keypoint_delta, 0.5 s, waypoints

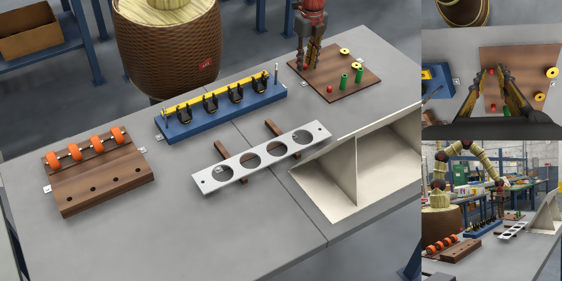R 255 958 1208, -1 100 0, 88 1 47, 28. Camera 992, -4 73 68, 100 5 0

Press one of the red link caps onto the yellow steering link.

R500502500520500511481500490
